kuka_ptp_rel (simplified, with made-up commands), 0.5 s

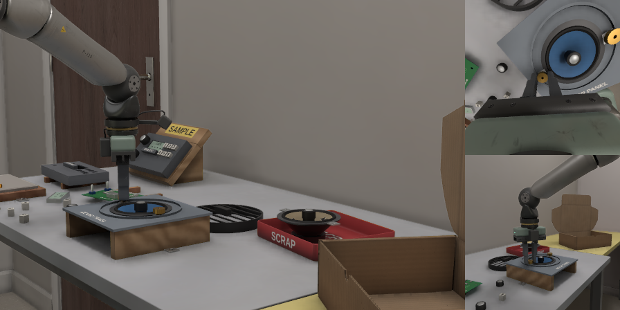R joints 4 7 19 114 -3 60 -136, 435 96 80, 0 -1 -100, -47 -88 1, 21. Torso joints 361. Camera -320 -1270 408, 60 79 -16, 80 -60 0

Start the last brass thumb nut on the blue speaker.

PTP_REL {A1 -3.86, A2 -0.37, A3 -4.19, A4 0.28, A5 0.59, A6 -0.41, A7 56.16}
GRIP(0.0)
